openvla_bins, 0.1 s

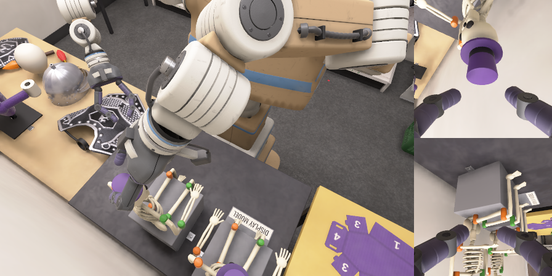R -251 -67 716, 34 92 20, 90 -38 22, 28, tips 0 -22 146, 0 22 146. L -141 62 388, -58 45 67, 8 86 -51, 45, tips 0 31 146, 0 -31 147. Base. Camera 832, 0 -51 -86

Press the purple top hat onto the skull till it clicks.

128 128 128 128 128 128 57 128 128 128 128 128 128 128 128 129 128 128 128 81 128 125 128 128 132 128 128 128 128
